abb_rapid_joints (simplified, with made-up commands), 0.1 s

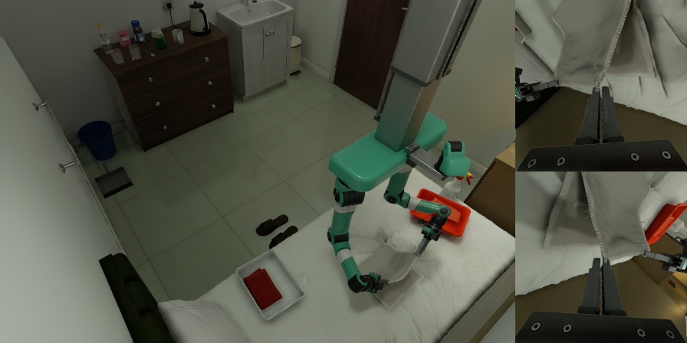R joints 26 -4 103 -128 104 146, 273 -125 591, 20 76 -62, -42 64 65, 3. L joints 24 -5 104 -128 103 147, 272 116 591, 19 -75 -63, 42 64 -64, 3. Torso joints 48. Base. Camera 466 -961 2087, -55 38 -74, 59 81 -2
T_ROB_R: MoveAbsJ [26.0,-4.2,103.0,-127.7,104.5,145.6], v10, fine, tool0;
T_ROB_R: g_MoveTo 2.7;
T_ROB_L: MoveAbsJ [24.0,-5.0,104.3,-128.1,103.3,147.1], v10, fine, tool0;
T_ROB_L: g_MoveTo 2.8;
Set_torso [47.8];
Set_base [0.0,0.0,0.0];

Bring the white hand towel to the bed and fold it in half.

T_ROB_R: MoveAbsJ [22.7,4.3,87.3,-130.6,100.5,147.9], v800, fine, tool0;
T_ROB_R: g_MoveTo 0.0;
T_ROB_L: MoveAbsJ [19.7,3.0,89.0,-130.7,98.6,150.2], v800, fine, tool0;
T_ROB_L: g_MoveTo 0.1;
Set_base [-0.2,0.0,0.0];
